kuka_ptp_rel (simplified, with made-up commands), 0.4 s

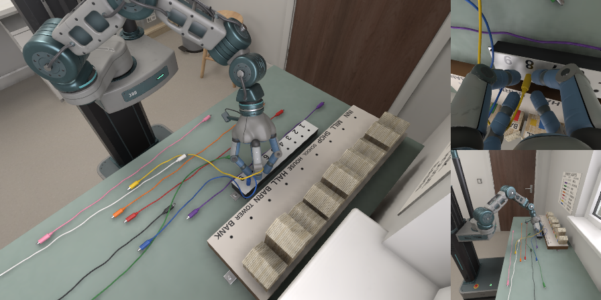R joints 54 -95 52 83 34 33 -25, 623 51 801, 38 -29 -88, 70 71 7, 28, tips 0 -23 158, 24 0 158, 0 23 158, -26 0 158. Torso joints 553. Camera 841 -270 1404, -43 41 -80, 74 68 -5

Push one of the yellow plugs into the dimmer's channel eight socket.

PTP_REL {A1 -0.02, A2 0.05, A3 -1.55, A4 0.41, A5 0.41, A6 0.92, A7 -0.78}
SET_ring({ring_x 1.1, ring_y 0.0, ring_z -0.2})
